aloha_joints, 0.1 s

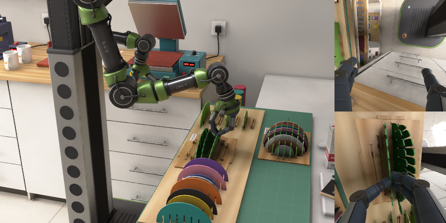R joints -18 8 98 -7 -83 -163, 498 -86 106, -26 1 -96, -96 -1 26, 0, tips 0 -7 144, 12 8 146, -12 8 146. L joints 2 -60 143 -1 -105 -2, 110 222 111, 31 0 -95, -95 0 -31, 126, tips 0 75 145, 12 -74 147, -12 -74 147. Torso joints 671. Base. Camera 768 -1591 859, -27 87 -40, 96 29 -2
[0.037, -1.052, 2.495, -0.014, -1.828, -0.038, 1.00, 0.000, 0.075, 0.145, 0.012, -0.074, 0.147, -0.012, -0.074, 0.147, -0.314, 0.141, 1.718, -0.119, -1.442, -2.846, 0.00, 0.000, -0.007, 0.144, 0.012, 0.008, 0.146, -0.012, 0.008, 0.146, 0.671, 0.000, 0.000, 0.000]

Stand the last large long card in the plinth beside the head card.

[0.037, -1.052, 2.495, -0.014, -1.828, -0.038, 1.00, 0.000, 0.075, 0.145, 0.012, -0.074, 0.147, -0.012, -0.074, 0.147, -0.319, 0.122, 1.729, -0.121, -1.434, -2.840, 0.00, 0.000, 0.010, 0.136, 0.012, -0.005, 0.140, -0.012, -0.006, 0.140, 0.671, 0.000, 0.000, 0.000]
